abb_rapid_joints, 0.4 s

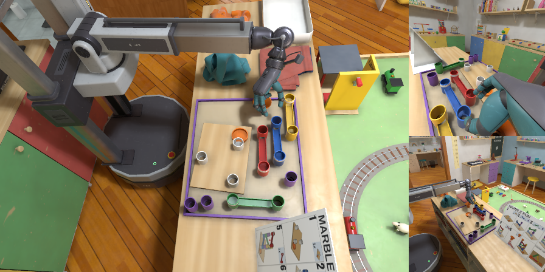R joints 11 92 239 -47 -101 144, 720 -293 874, 27 -45 -85, -86 -51 0, 50, tips 15 15 122, 23 80 123, 6 80 123, -9 32 78, -18 32 70. Torso joints 515. Base. Camera 606 -832 1662, -13 48 -87, 99 3 -14
MoveAbsJ [10.8,91.6,239.3,-46.6,-101.2,144.0], vmax, fine, tool0;
g_MoveTo 49.6;
Set_thumb [14.9,15.2,122.1];
Set_index [23.3,79.8,122.9];
Set_middle [6.1,79.8,122.7];
Set_ring [-8.6,31.5,77.8];
Set_little [-18.5,31.9,70.2];
Set_torso [515.4];
Set_base [0.0,0.0,0.0];

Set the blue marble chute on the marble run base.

MoveAbsJ [10.8,90.7,238.5,-46.3,-100.5,144.6], vmax, fine, tool0;
g_MoveTo 49.9;
Set_thumb [15.0,14.6,122.3];
Set_index [23.3,79.8,122.8];
Set_middle [6.0,80.3,122.9];
Set_ring [-8.7,31.5,77.4];
Set_little [-17.7,32.3,70.7];
